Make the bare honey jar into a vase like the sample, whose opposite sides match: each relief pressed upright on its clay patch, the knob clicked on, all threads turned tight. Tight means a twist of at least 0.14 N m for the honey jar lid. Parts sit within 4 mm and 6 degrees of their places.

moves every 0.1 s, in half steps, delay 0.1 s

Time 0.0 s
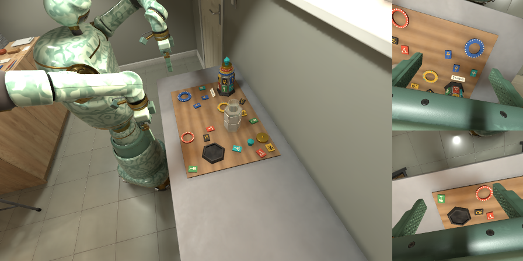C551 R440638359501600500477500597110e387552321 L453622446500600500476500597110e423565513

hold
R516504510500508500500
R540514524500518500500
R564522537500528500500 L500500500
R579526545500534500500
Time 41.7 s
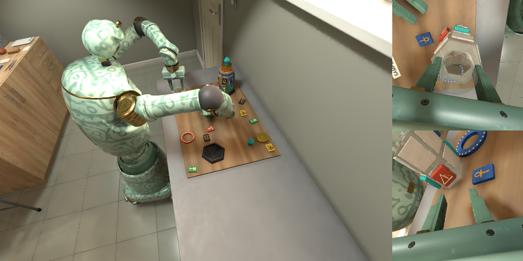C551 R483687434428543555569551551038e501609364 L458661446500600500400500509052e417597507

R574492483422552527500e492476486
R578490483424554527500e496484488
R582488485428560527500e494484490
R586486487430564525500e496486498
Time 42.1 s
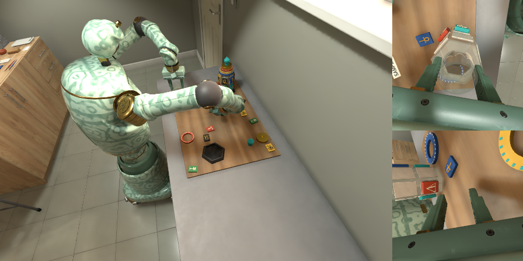C551 R499685430438559552563577488038e499603362 L458661446500600500400500509052e417597507

R586488487432568523500e498488506
R586488489436570523500e500494508
R586490491440574523500e500498510
R584492491442578521500e500498512
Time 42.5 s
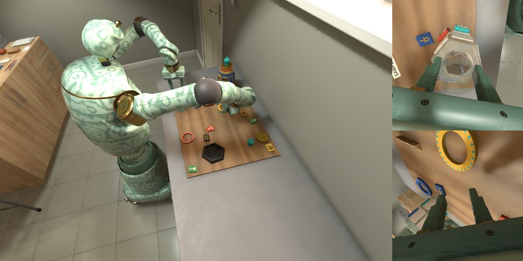C551 R517682427451573548528565429038e499601362 L458661446500600500400500509052e417597506

R580494493446580519500e502500516
R576494493452582517500e502500516
R572500493456586517500e504504518
R566504495458588514500e502502518
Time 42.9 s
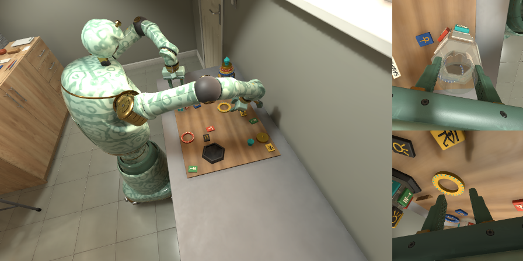C551 R533681425467584543471534410038e499601365 L458661446500600500400500509052e417597506

R560508497462590514500e504504514
R552512497468592512500e502502510
R542518500472594510500e502500506
R532520500476592506500e500494504
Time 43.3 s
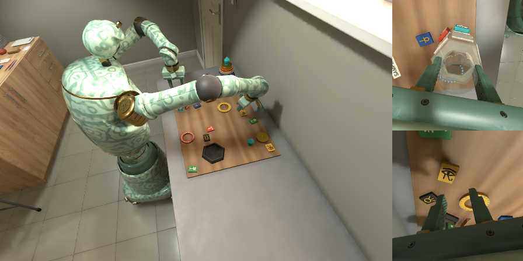C551 R545683424483592536418508443038e500602369 L458661446500600500400500509052e417597507

R520520500482576504500e500496500
R510516502490556504500e500498504
R504512502496532502500e500498502
hold
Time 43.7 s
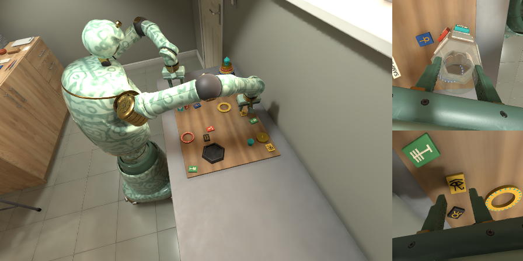C551 R549686425496595531401500485038e499602370 L458661446500600500400500509052e417597507

hold
hold
R498522506502498500507
R498542510504496502500
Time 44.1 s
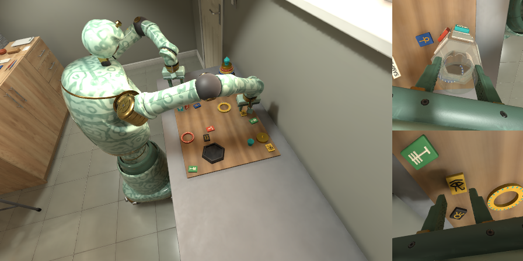C551 R549687425497595531400500490038e499601370 L458661446500600500400500509052e417597507

R498544510
R498530506500498500500
R500514502
hold
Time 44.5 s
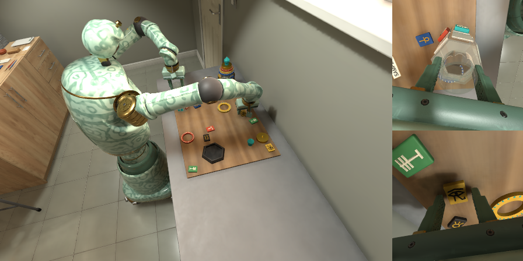C551 R548695427496595532401500488045e501606371 L458661446500600500400500509052e417597507

hold
hold
R500500500500500500460
R500500500500500500460
R500500500500500500461
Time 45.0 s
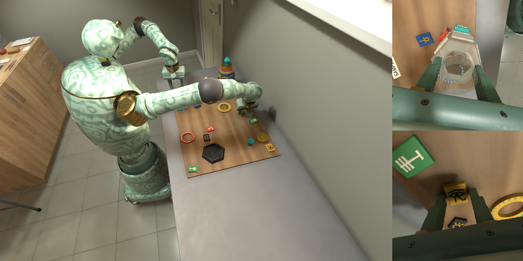C551 R549695427496595532401500488031e501607372 L458661446500600500400500509052e417597507

hold
R500488502
R500462502
R498450502504482498500
R492456500510450496500
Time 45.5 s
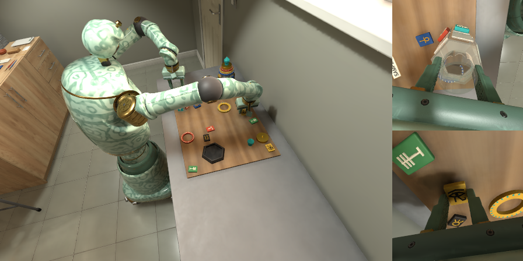C551 R549694427496595532401500488031e500605371 L458661446500600500400500509052e417597507

R482468502516422494500
R470470504522406490500
R456470505528402488500
R446474503534400486500
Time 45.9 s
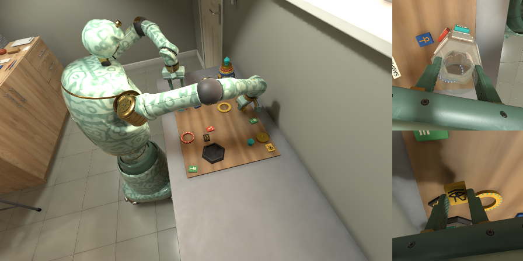C551 R546685427486592536414507450031e500605367 L458661446500600500400500509052e417597507

R436478505538402484500e500518458
R428480505544404483500e495518452
R420482505548408481500
R416484507554410479500
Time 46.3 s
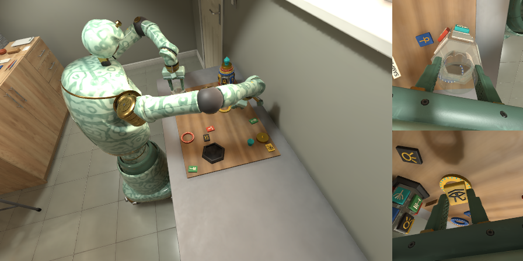C551 R532679428467584543477537410031e500608359 L458661446500600500400500509052e417597506

R412488507558414479500e494512462
R410490507560416477500e494500474
R408492509564418475500e494500478
R406492509570424475500e494508474
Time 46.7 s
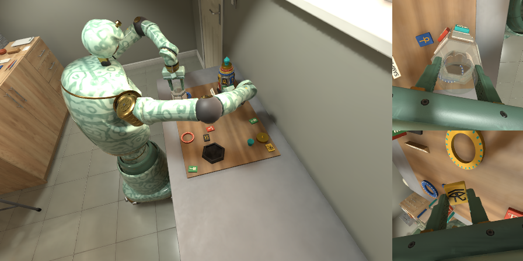C551 R516676429452574548531565430031e498609351 L458661446500600500400500509052e417597507

R408494511574428475500e496510480
R412494511576432473500e498510488
R416496513580436471500e500502498
R420496515584440471500e502504504
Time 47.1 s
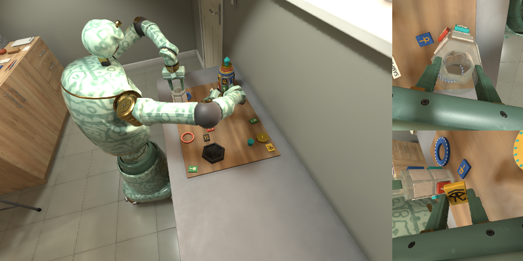C551 R497675431439560552567574495031e497611347 L458661446500600500400500509052e417597506

R428496517586446471500e506508514
R436496519588450469500e508504524
R450496517580458471500e508502526
R466496514564470477500e506514514
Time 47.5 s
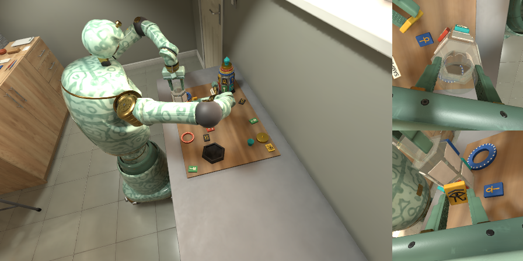C551 R481674434427542554568540561031e498612349 L458661446500600500400500509052e417597507

R480498510542482488500e504518504
R492498504520492494500
hold
R502500500500500500500
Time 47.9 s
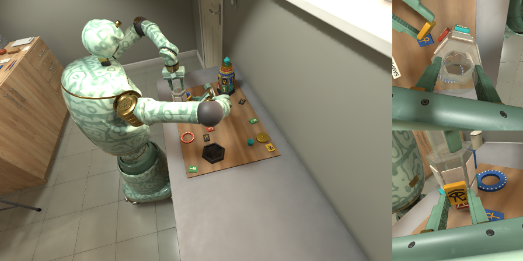C551 R474673437422531554557501582031e499614351 L458661446500600500400500509052e417597507

hold
hold
R486500510504500504500e502498508
R472500518508500508500e504498516
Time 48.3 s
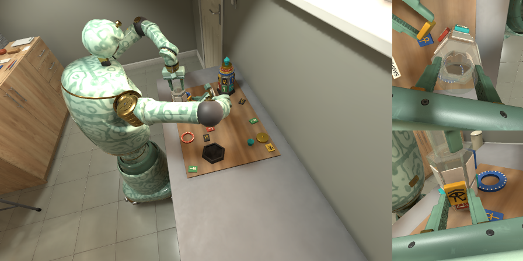C551 R474673437422531554557500582031e499614351 L458661446500600500400500509052e417597506

R468500518
R474500516
R482498514
R484500512
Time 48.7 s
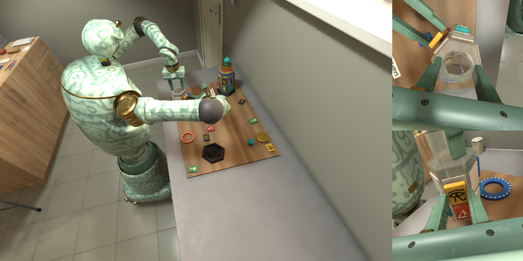C551 R469673441421526555557499582031e500614355 L458661446500600500400500509052e417597506

hold
R488500508
hold
L502510500500500500500
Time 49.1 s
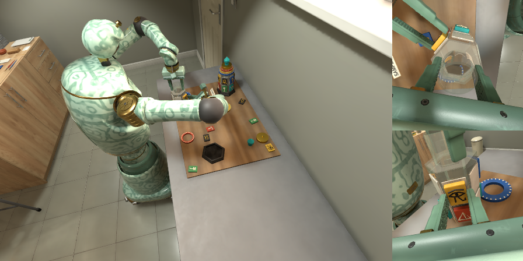C551 R468673441421527555557499582031e500614355 L457661446500600500400500509052e417597507

R490500506500500500510
R490500506500500500507
hold
hold
hold
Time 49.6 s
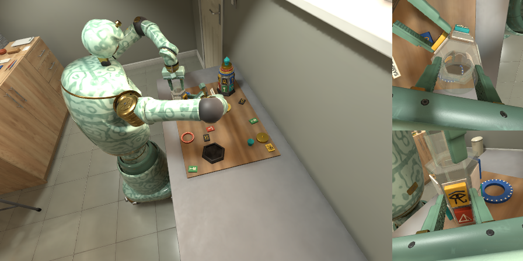C551 R467673442421527555557499582038e500614355 L457661447500600500400500509052e417597507

hold
R522500486
R546500467496502502500 L502508498
R553504455468508508500 L502498498
R541506448438516515500 L502486500500504500500
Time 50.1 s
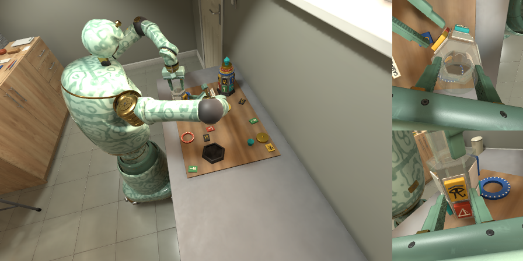C551 R470673440421527555557500582038e500614353 L457661447500600500400500509052e417597507

R529504426418526519500 L502484500500528500500
R521500400408534519500e466412468 L498488500500554498500
R515500380408540517500e456406465 L496496496500572500500
R511500370412544515500e448406469 L498496500500582500500
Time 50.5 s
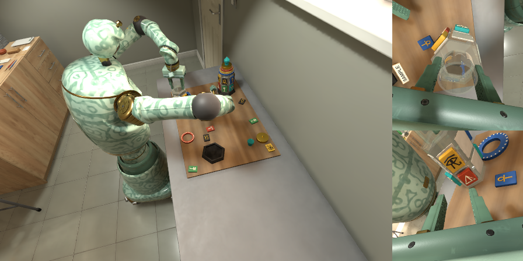C551 R478674424426545550567547558038e495601348 L458659446500600500404500529052e417596506

R504502364418544513500e444408479 L500496500500586500500
R500502360422546511500e442420481 L498496500502582500500
R496502362426548509500e438438467 L498496498502568500500
R492506360428552507500e436454457 L498496498500550500500
